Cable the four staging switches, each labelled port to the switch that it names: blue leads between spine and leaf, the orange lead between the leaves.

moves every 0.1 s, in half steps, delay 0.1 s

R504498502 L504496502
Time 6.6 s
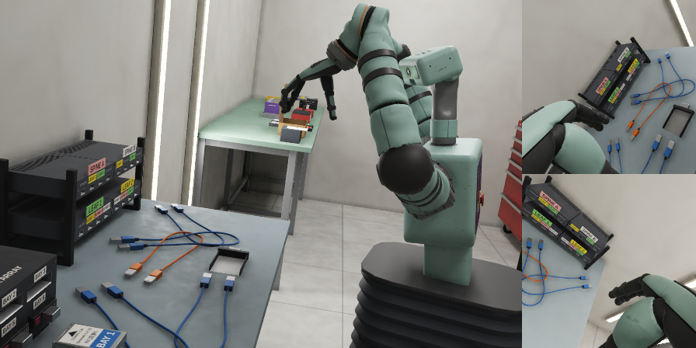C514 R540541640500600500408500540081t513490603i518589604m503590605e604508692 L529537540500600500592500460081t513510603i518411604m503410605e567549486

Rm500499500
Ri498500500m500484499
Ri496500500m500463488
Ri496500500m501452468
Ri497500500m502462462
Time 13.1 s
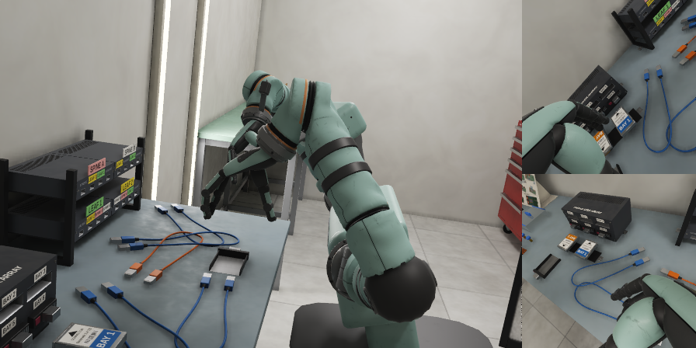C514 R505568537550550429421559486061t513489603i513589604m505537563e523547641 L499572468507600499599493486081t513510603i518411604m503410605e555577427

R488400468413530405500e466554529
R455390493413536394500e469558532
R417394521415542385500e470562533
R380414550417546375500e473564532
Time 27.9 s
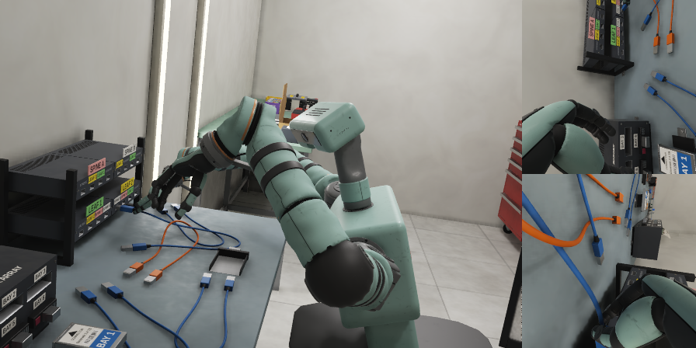C514 R432626623430571511485500401000t513530604i514547605m506537561e527590678 L469578483467587464573500432040t513487604i518434605m504434605e536577432

R493496501m500500497
R488496502t500505498i501495498m500500497
R487496501t500506498m500500497
R488496502i500495498
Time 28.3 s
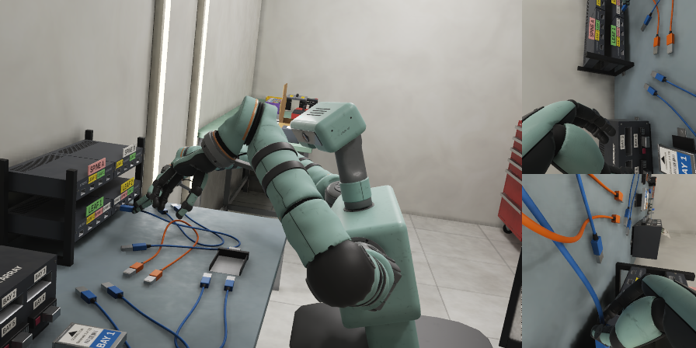C514 R430626623430571510485500401000t514531604i514546605m506537559e526591677 L470577483466587464573500432040t513487604i518434605m504434605e536577432

Rm500500497
hold
hold
R494502504
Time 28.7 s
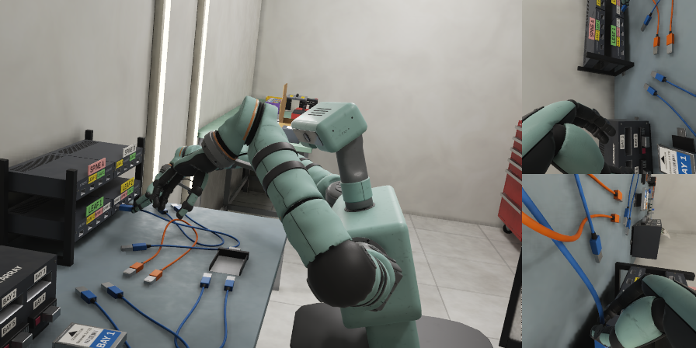C514 R430625623430571510485500401000t514530604i515546604m506537555e526591676 L470577483466587464573500432040t513487604i518434605m504434605e535577432

R492504503
R485504504
R479502508
R481498509
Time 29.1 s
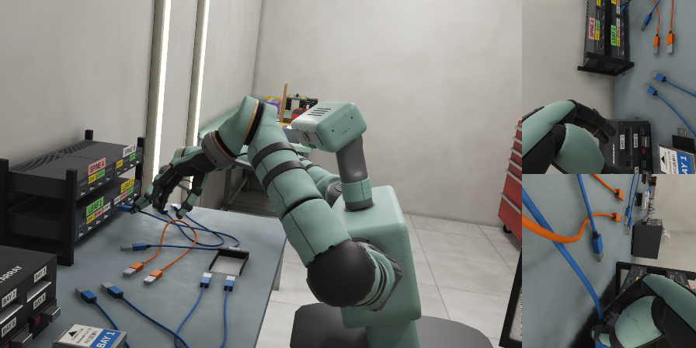C514 R429626623430571510486500401000t514530604i514546604m506537555e525592676 L470577483466587464573500432040t513487604i518434605m504434605e535577432

R484498506
R484498506
hold
R491502505
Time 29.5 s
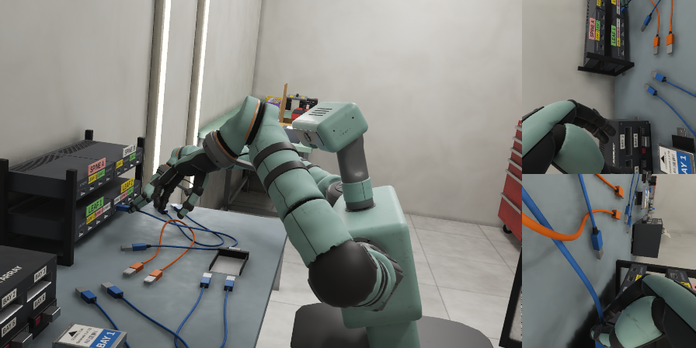C514 R428626623430571510486500401000t514530604i515545604m506537555e524592675 L470577483466587464573500432040t513487604i518434605m504434605e535577432

R497502503
R502500501
R506500501
hold
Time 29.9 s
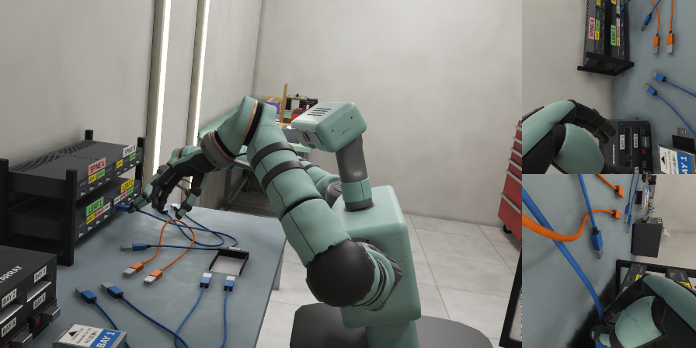C514 R428626623430571510485500401000t513530604i514545604m506537555e524592676 L469578483467587464573500432040t513487604i518434605m504434605e535577432

Rt501505499i500497500m500500499
hold
Ri500497499
Rt501505499m500500501
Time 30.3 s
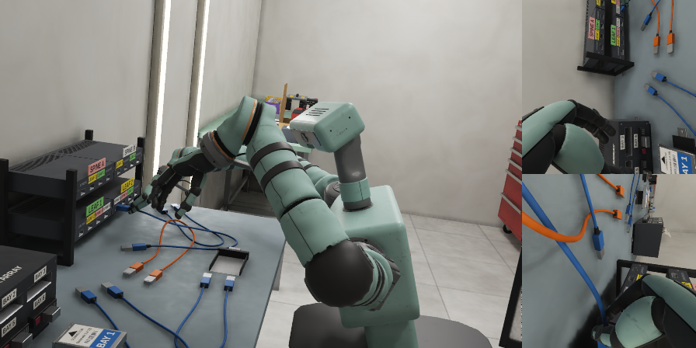C514 R428627623430571511485500401000t513531604i514545605m506537554e525592676 L469578484467587464573500432040t513487604i518434605m504434605e536577432

Rt501504499i500498499
Rt500504499m500500502 Lt500501500i500499500
Lt500506501i499493501m500508497
Lt500514501i497485501m500522484
Lt500520500i496480499m501527468
Lt500518498i496484497m502521463
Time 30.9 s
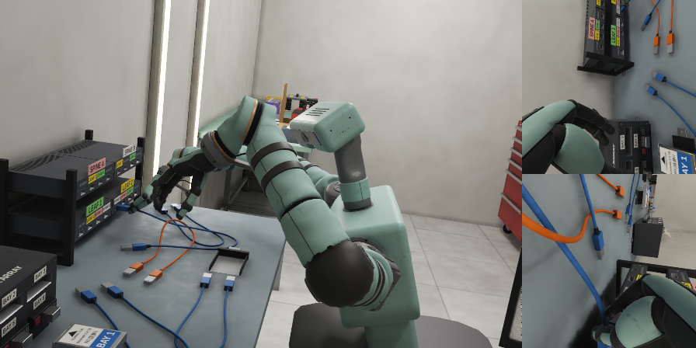C514 R428627623430571511485500401000t513531604i514545605m506537556e525592676 L470577484467587464573500432045t513492605i517427607m503443601e536577432

Lm501509476
Lm501503489
Lm500501495
Lm500500496
